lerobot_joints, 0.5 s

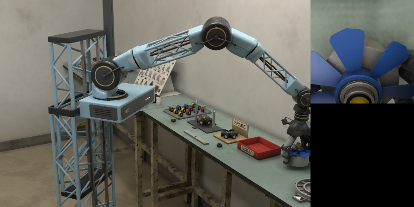R joints -11 63 11 68 -12 49 -28, 866 240 45, 0 0 -100, 62 78 0, 107, tips 0 -63 176, 30 45 178, 0 67 177, -30 46 178. Torso joints 562. Base. Camera 969 -1486 793, -40 87 -30, 91 42 -1
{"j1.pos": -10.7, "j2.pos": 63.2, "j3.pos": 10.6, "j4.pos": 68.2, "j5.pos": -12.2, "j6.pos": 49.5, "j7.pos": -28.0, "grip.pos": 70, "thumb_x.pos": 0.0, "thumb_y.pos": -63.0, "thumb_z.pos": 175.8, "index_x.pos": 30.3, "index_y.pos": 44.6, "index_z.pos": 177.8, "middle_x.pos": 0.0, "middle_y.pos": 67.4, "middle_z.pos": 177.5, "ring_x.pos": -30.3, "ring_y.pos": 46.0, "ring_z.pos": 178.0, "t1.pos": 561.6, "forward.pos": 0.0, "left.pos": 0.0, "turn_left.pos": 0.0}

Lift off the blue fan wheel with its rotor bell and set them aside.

{"j1.pos": -10.9, "j2.pos": 64.8, "j3.pos": 10.4, "j4.pos": 67.7, "j5.pos": -12.4, "j6.pos": 48.2, "j7.pos": -27.9, "grip.pos": 61, "thumb_x.pos": 0.0, "thumb_y.pos": -36.0, "thumb_z.pos": 174.2, "index_x.pos": 30.3, "index_y.pos": 29.2, "index_z.pos": 175.1, "middle_x.pos": 0.0, "middle_y.pos": 57.3, "middle_z.pos": 178.9, "ring_x.pos": -30.3, "ring_y.pos": 29.3, "ring_z.pos": 175.2, "t1.pos": 561.7, "forward.pos": 0.0, "left.pos": 0.0, "turn_left.pos": 0.0}
